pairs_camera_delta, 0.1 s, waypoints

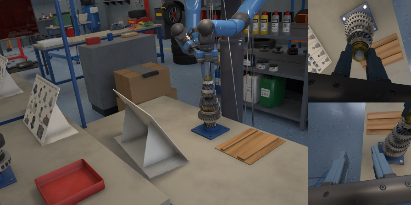R 270 -235 1477, 63 73 -26, -67 34 -66, 45. L 254 -126 1321, 11 92 37, 99 -9 -6, 30. Base. Camera 695, -11 -92 -37

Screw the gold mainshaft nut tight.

R: position x=+0 y=-1 z=+0 rotation rx=-0.1 ry=+0.0 rz=+0.1 | L: position x=+1 y=-1 z=+0 rotation rx=+4.3 ry=+34.0 rz=+13.2 grip=-9 | base forward=+0 left=+0 turn_left=+0.0
